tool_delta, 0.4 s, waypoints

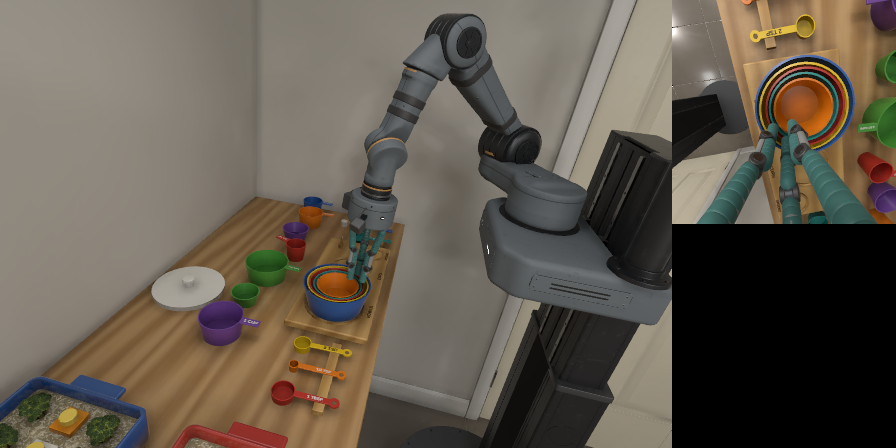R 95 507 762, -8 100 -3, -94 -9 -33, 19. Base. Camera 608, 4 45 89, 100 -9 0

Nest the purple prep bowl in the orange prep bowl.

R499500497500500500504 B500500500
